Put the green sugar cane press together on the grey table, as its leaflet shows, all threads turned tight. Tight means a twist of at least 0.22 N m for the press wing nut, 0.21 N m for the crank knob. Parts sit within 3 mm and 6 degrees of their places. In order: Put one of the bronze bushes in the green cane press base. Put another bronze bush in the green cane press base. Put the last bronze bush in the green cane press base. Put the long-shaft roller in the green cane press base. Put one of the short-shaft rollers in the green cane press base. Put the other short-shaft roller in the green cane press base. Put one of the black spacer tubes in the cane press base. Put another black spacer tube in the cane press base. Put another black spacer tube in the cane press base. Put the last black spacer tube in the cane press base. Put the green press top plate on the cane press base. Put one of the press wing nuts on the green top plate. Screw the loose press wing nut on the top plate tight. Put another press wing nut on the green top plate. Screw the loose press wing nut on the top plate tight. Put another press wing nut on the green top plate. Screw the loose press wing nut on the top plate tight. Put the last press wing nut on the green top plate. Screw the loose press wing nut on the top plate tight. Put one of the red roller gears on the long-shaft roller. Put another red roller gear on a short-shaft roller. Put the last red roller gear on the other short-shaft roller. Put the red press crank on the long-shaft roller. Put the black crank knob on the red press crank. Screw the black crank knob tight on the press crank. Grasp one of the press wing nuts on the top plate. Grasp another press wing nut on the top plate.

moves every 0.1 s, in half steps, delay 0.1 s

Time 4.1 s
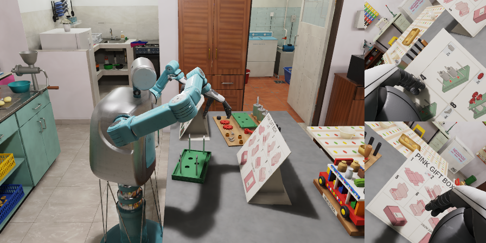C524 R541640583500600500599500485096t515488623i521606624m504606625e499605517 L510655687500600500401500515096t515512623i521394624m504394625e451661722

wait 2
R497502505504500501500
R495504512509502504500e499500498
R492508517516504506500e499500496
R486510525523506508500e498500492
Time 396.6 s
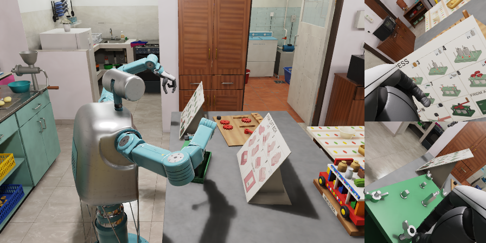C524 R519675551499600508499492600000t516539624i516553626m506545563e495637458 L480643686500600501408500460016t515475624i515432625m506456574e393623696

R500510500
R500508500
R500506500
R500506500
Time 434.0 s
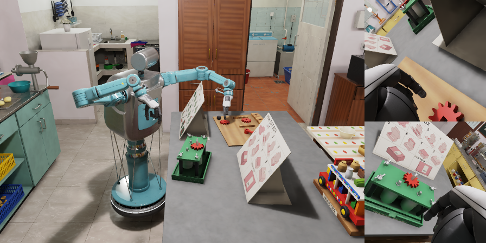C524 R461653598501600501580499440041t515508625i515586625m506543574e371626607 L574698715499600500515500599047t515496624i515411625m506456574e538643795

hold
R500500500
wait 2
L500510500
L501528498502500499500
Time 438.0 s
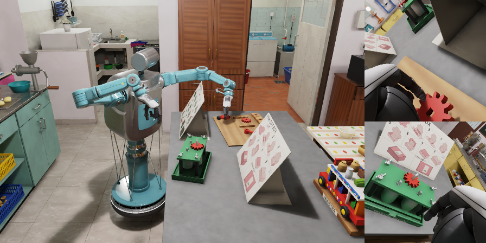C524 R461653598501600500580500440041t515508625i515586625m506543574e371626607 L575698715500600501515499599031t515485624i515423626m506455563e539643794

L500460500
L500434500
L500412500e496468499
L500392500e497456490
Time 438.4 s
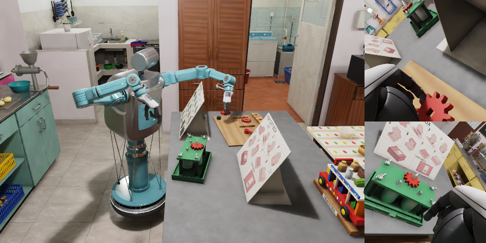C524 R461653598501600500580500440041t515508625i515586625m506543574e371626607 L575688715500600501515499599031t515485624i515423626m506455563e538641794

L499380496500498500500e494452487
L494378487500492500500e493448481
L491382474500480500500
L484392450500464500500
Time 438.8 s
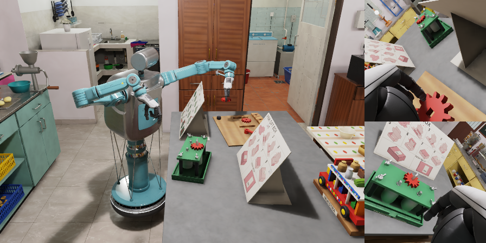C524 R461653598501600500580500440041t515508625i515586625m506543574e371626607 L574662713500600500510500599031t515485624i515423626m506455563e537631792

L479398431500452500500
L475402424500446500500e481432453
L472402423500444500500e472424443
L473404424498444501500e467424432
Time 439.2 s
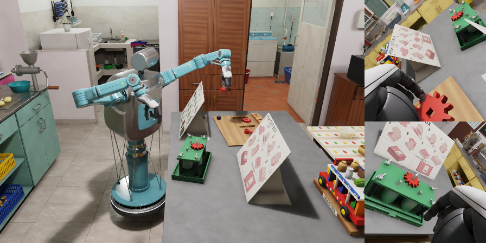C524 R461653598501600500580500440041t515508625i515586625m506543574e371626607 L569640699499600501475499597031t515485624i515423626m506455563e535618783

L475404424498444501500
L475404424498444501500
L475408426498446499500
L480426441499458498500
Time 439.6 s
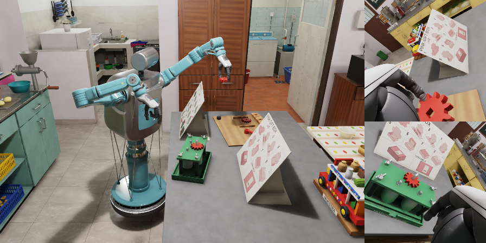C524 R461653598501600500580500440041t515508625i515586625m506543574e371626607 L564620682499600499438500578031t515485624i515423626m506455563e526603765

L487448460500470500500
L491460469500476500500
L492462471499478498500
L490464470499480498500
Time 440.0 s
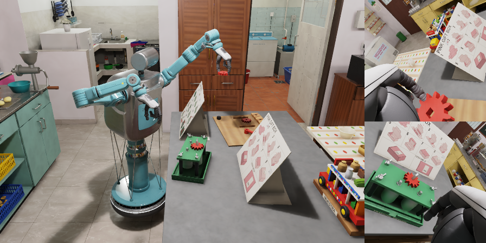C524 R461653598501600500580500440041t515508625i515586625m506543574e371626607 L561608673499600499421500562031t515485624i515423626m506455563e515597746

L492474479500484500500e436526395
L493488491e450526425
Re502504499 Le479514468
Le496506495
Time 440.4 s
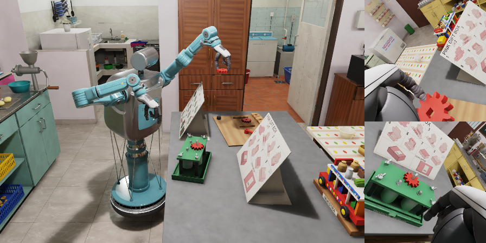C524 R461653598501600500580500440041t515508625i515586625m506543574e371626607 L559604669499600499416500554031t515485624i515423626m506455563e504601727

Le501502502
Le498502501
Le498502501
Le499500502
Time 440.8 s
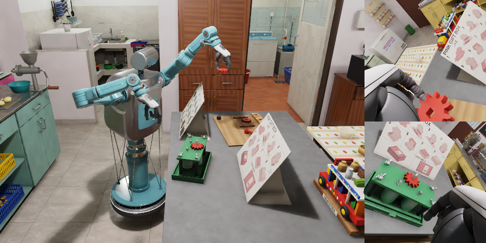C524 R461653598501600500580500440041t515508625i515586625m506543574e371626607 L559604669499600499416500554031t515485624i515423626m506455563e503601726

Le499500502
Le499500502
Le499500504
Le499502502
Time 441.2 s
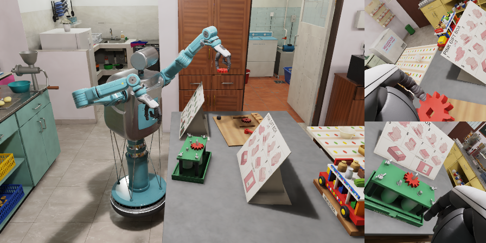C524 R461653598501600500580500440041t515508625i515586625m506543574e371626607 L560604670499600499416500554031t515485624i515423626m506455563e503601726

Le498502501
Le498502501
Le498502501
Le499502502
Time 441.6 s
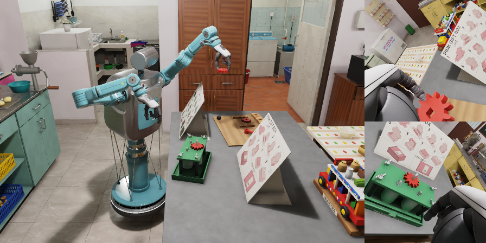C524 R461653598501600500580500440041t515508625i515586625m506543574e371626607 L560604670499600499416500554031t515485624i515423626m506455563e503601726

Le499500502
Le499500502
Le499500504
Le498502501
Le498502501
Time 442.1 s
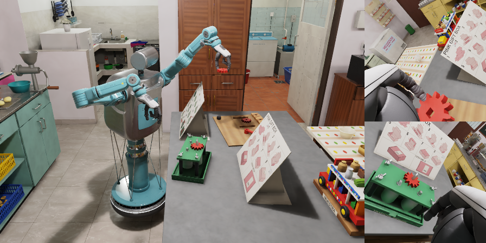C524 R461653598501600500580500440041t515508625i515586625m506543574e371626607 L560604669499600499416500554031t515485624i515423626m506455563e503601726

Le498502501
Le499500504
Le499500502
Le498502501
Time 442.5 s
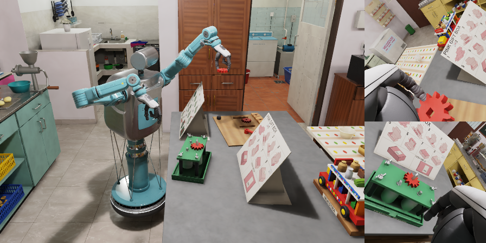C524 R461653598501600500580500440041t515508625i515586625m506543574e371626607 L560604670499600499416500554031t515485624i515423626m506455563e503601726

Le498502501
Le499500504
Le499500502
Le498502501
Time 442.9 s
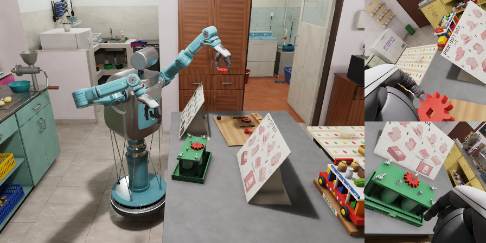C524 R461653598501600500580500440041t515508625i515586625m506543574e371626607 L560604669499600499416500554031t515485624i515423626m506455563e503601726

Le498502501
Le499500504
Le499500502
Le498502501
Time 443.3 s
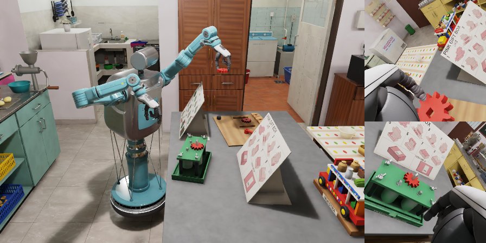C524 R461653598501600500580500440041t515508625i515586625m506543574e371626607 L560604669499600499416500554031t515485624i515423626m506455563e503601726

L499502498500498500500
L500508494500496500500
L498508494
hold
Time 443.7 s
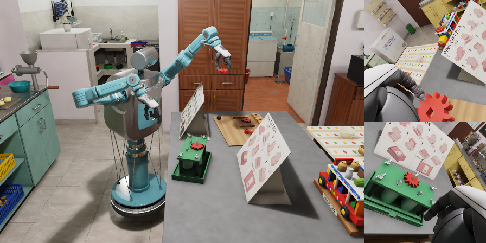C524 R461653598501600500580500440041t515508625i515586625m506543574e371626607 L560605669499600499415500553031t515485624i515423626m506455563e503602725

hold
hold
hold
L500512492500496500500
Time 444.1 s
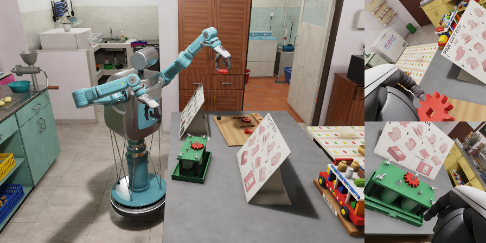C524 R461653598501600500580500440041t515508625i515586625m506543574e371626607 L560605669499600499415500553031t515485624i515423626m506455563e502603723

L499514490500494500500
hold
hold
hold
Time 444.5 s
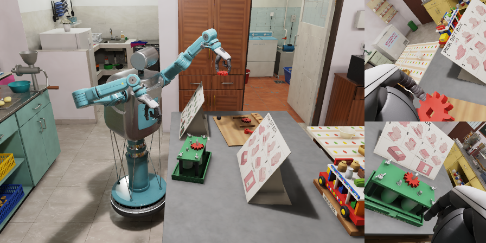C524 R461653598501600500580500440041t515508625i515586625m506543574e371626607 L560608667499600499414500551031t515485624i515423626m506455563e502604721

L500498500
hold
L501506496502496501500
L502514493502494501500
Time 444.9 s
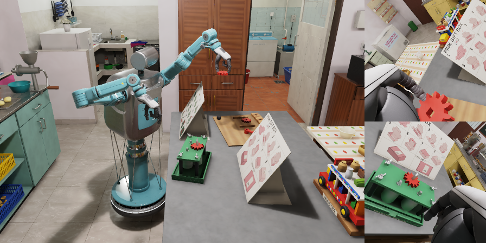C524 R461653598501600500580500440041t515508625i515586625m506543574e371626607 L560607667499600499414500551031t515485624i515423626m506455563e502604722

L504518493502492501500
L503518489501492502500e508504506
L501516489500492500500e508498508
L502518491502492499500e507500509
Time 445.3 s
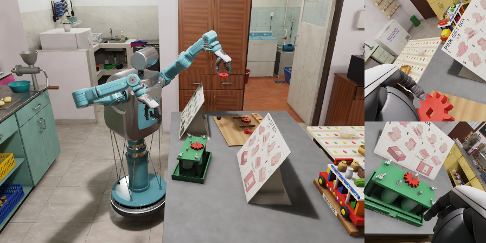C524 R461653598501600500580500440041t515508625i515586625m506543574e371626607 L560611665498600500411498546031t515485624i515423626m506455563e504603724

L499524490502492501500e511498516
L499528488500492500500e520492519
L496536487499490498500e524492529
R500500500 L489542484499488498500e524496529
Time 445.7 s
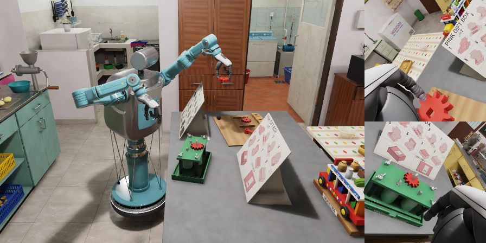C524 R461653598501600500580500440041t515508625i515586625m506543574e371626607 L560616663498600501408498540031t515485624i515423626m506455563e507603727

L486542485498488499500
L484540488498492499500
L486530494498494499500
L487520497498496499500
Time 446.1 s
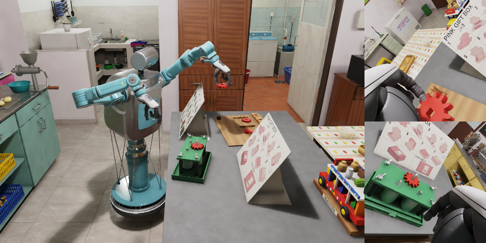C524 R461653598501600500580500440041t515508625i515586625m506543574e371626607 L558626660499600500406499533031t515485624i515423626m506455563e511602733

L492510500
L498504501498500501500
hold
hold
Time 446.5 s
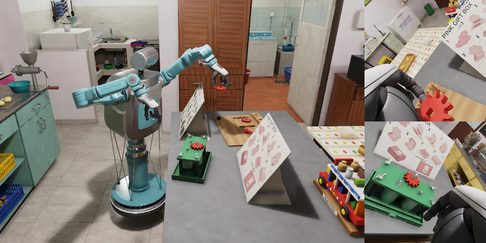C524 R461653598501600500580500440041t515508625i515586625m506543574e371626607 L556629659500600499405500531031t515485624i515423626m506455563e513601736

hold
hold
B501497498
B503488493
B506475485
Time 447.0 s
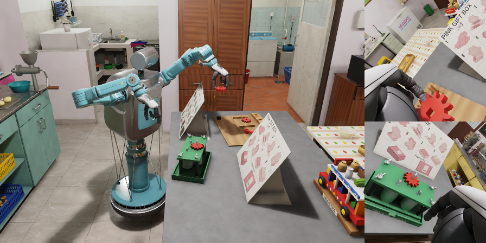C524 R460653597501600500580500440041t515508625i515586625m506543574e370626607 L556629658500600498405500532031t515485624i515423626m506455563e513601735

B510462477
B512452471
B513446468
B514443466
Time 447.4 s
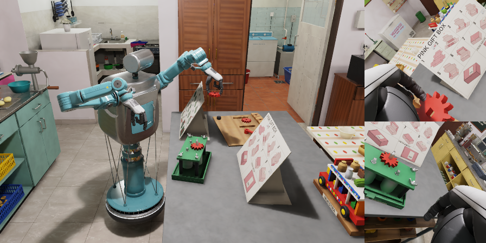C524 R442653577501600500575500434041t515508625i515586625m506543574e356626595 L542629630499600498408500539031t515485624i515423626m506455563e506601714

L498496501 B514442465
B513445466
B512451470
B510460476
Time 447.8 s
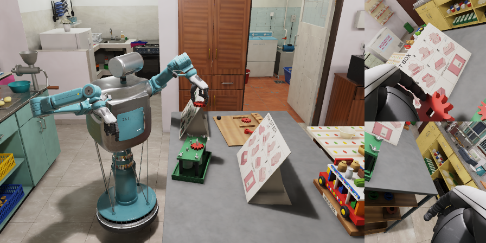C524 R413653550501600500568500426041t515508625i515586625m506543574e330626578 L518629592499600499413500548031t515485624i515423626m506455563e492601680

B507471482
B504484490
hold
hold
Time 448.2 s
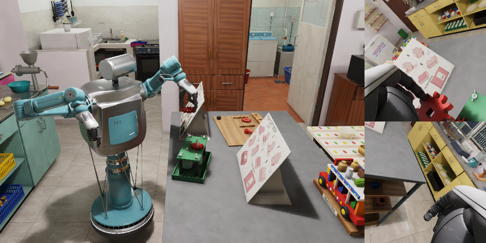C524 R400653540501600501564500423041t515508625i515586625m506543574e315626570 L507629577500600499415500552031t515485624i515423626m506455563e483601662

hold
hold
hold
hold
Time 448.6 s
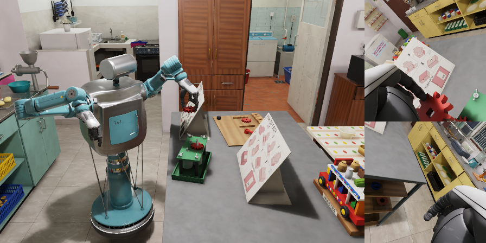C524 R401653541501600500564500423041t515508625i515586625m506543574e315626570 L508629578499600498415500552031t515485624i515423626m506455563e483601663

hold
L499514496
L496532493
L495554489500498500500
